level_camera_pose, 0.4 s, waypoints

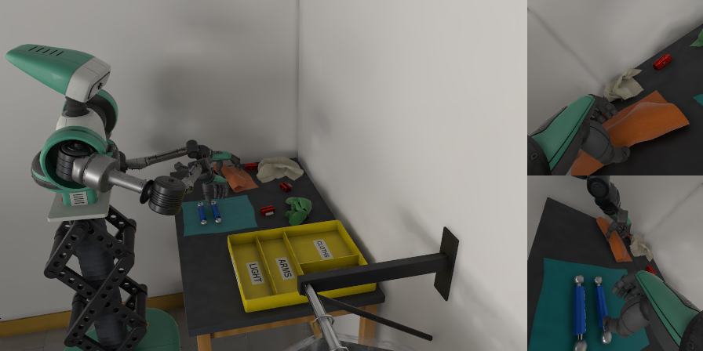R -222 988 1683, -1 100 0, 41 0 91, 45, tips 15 17 124, 21 77 125, 4 77 125, -12 77 121, -27 80 109. L -172 1027 1980, 29 94 16, -83 33 -45, 62, tips 15 -8 124, 21 -85 125, 4 -85 125, -13 -86 122, -28 -88 109. Base. Camera 1069, -1 47 88, 100 3 0
R445747671499600500541500591045t500500500i500500500m500500500r500500500l500500500 L457757745529594516417533455062t500500500i500500500m500500500r500500500l500500500 B500500500

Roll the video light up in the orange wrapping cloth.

L457759745534592521420540455062l500501500
